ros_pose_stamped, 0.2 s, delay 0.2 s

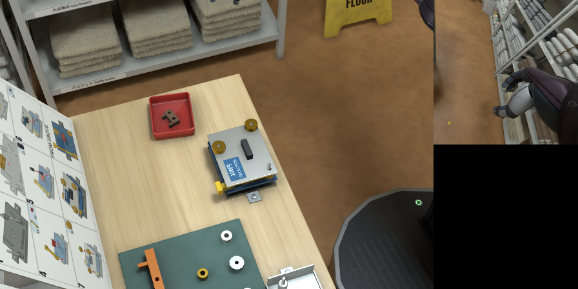R 366 -578 852, -1 0 -100, 77 -63 -1, 42, tips 13 12 104, 20 67 105, 5 67 105, -8 33 56, -18 32 50. Base. Camera 766 552 1923, -18 -56 -81, -94 34 -3
pose: {position: {x: 0.3664, y: -0.5776, z: 0.8525}, orientation: {x: -0.903, y: -0.429, z: 0.004, w: 0.003}}
gripper: {position: 0.0421}
thumb: {thumb_x: 0.0127, thumb_y: 0.0121, thumb_z: 0.1045}
index: {index_x: 0.0199, index_y: 0.0670, index_z: 0.1052}
middle: {middle_x: 0.0054, middle_y: 0.0666, middle_z: 0.1050}
ring: {ring_x: -0.0083, ring_y: 0.0334, ring_z: 0.0555}
little: {little_x: -0.0176, little_y: 0.0324, little_z: 0.0501}
base: {forward: 0.0000, left: 0.0000, turn_left: 0.000}

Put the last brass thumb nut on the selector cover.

pose: {position: {x: 0.3494, y: -0.5752, z: 0.7494}, orientation: {x: -0.932, y: -0.362, z: 0.003, w: 0.002}}
gripper: {position: 0.0422}
thumb: {thumb_x: 0.0126, thumb_y: 0.0115, thumb_z: 0.1046}
index: {index_x: 0.0206, index_y: 0.0674, index_z: 0.1053}
ring: {ring_x: -0.0083, ring_y: 0.0335, ring_z: 0.0555}
little: {little_x: -0.0174, little_y: 0.0323, little_z: 0.0502}
